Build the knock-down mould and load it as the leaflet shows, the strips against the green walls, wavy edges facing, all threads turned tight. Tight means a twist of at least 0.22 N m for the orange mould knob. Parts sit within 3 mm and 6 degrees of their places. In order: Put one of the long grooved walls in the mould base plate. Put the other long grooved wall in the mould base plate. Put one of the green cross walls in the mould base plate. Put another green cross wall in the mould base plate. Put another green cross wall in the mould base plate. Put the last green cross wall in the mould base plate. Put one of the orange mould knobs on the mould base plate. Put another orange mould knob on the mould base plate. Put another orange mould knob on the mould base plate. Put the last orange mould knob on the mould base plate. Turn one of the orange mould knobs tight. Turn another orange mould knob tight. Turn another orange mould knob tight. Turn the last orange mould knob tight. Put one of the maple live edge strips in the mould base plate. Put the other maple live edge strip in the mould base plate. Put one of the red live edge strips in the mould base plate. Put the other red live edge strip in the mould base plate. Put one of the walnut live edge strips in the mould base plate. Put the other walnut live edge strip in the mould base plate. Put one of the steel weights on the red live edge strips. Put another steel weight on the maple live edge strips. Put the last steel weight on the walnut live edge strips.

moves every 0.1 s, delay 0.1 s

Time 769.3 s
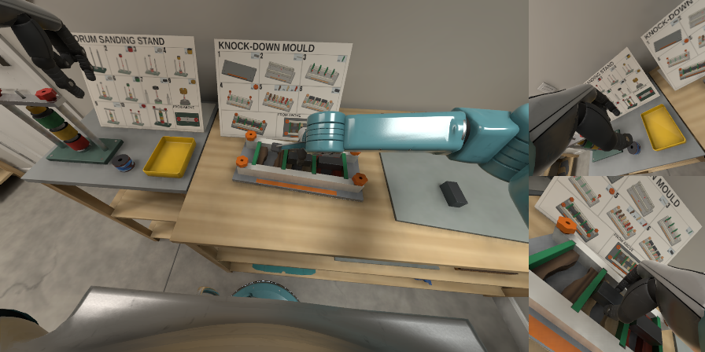C555 R529602338498600503519498598013t515527624i515566625m507545563e596542292 L418541332500600501517501401026t515482624i515424625m506457574e372525264

Rt500498500i500502500
R500499500t500497500i500502500
R500494500t500494500i500507500m500499504
R500489500m500499507
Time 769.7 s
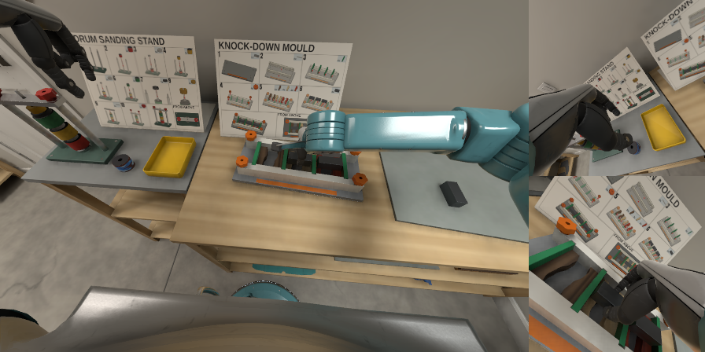C555 R529601338498600502518498598018t515524624i515569625m507545563e596542292 L418541332500600501517501401026t515482624i515424625m506457574e372525264

R500486500t500496500m500498507e500489501
R501485500m499500506
R506484498500499500500m499500504
R514485496500496500500m500501503
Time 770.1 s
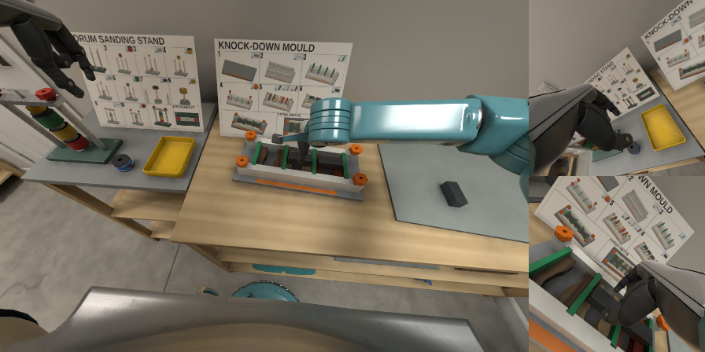C555 R530595338498600503518498598025t515519624i515575626m506543572e596538292 L418541332500600501517501401026t515482624i515424625m506457574e372525264

R525489494500493500500
R535494492499489500500
R545497489499485500500e548495461
R552499487500481500500e551495450
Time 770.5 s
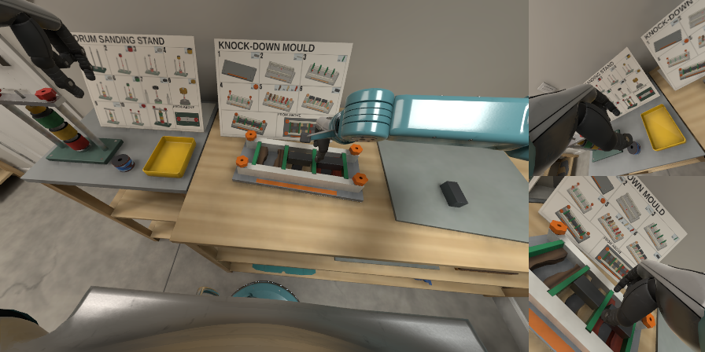C555 R541591334498600502506498600025t515519624i515575626m506544574e607536285 L418541332500600501517501401026t515482624i515424625m506457574e372525264

R558500485500477500500e551496439
R561501484499474499500
R559500485499473499500
R556500487500473499500
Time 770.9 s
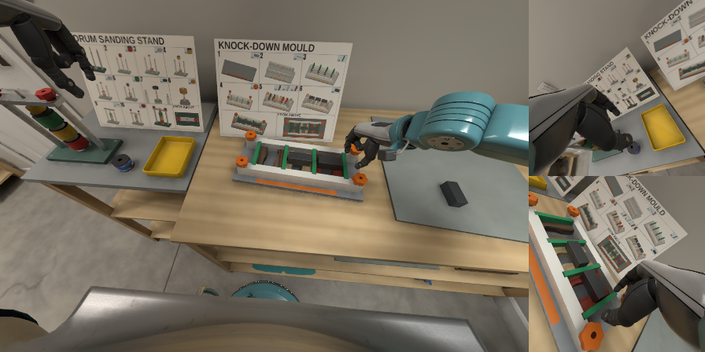C555 R566591328498600500472499596025t515519624i515575626m507544574e628534261 L418541332500600501517501401026t515482624i515424625m506457574e372525264

R555499488500474500500
R554500488500474499500
R555500487500473499500
R559501486499471499500
